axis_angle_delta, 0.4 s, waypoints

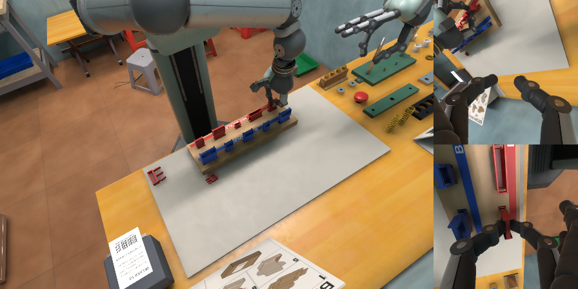R 393 138 73, -18 1 -98, -98 -1 18, 0, tips 0 -7 143, 23 77 145, 0 9 147, -23 85 143. L 538 319 250, 0 -57 -82, 58 67 -47, 22, tips 0 21 145, 23 -102 129, 0 -19 147, -23 -102 130. Base. Camera 841 -244 646, -56 20 -80, 48 87 -12

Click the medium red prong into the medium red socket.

right position: 0.0 0.0 0.8; gripper: 0.5; thumb: 0.0 -0.6 0.0; index: 0.0 0.5 -0.2; middle: 0.0 0.4 -0.1; ring: 0.0 0.4 -0.2
left position: -0.1 -4.2 -0.1; rotation: 0.01 -0.56 -0.83 25.5; gripper: 2.2; thumb: 0.0 0.0 -0.1; index: 0.0 0.0 0.0; middle: 0.0 0.0 0.0; ring: 0.0 0.0 0.0
base: 0.0 0.0 0.0
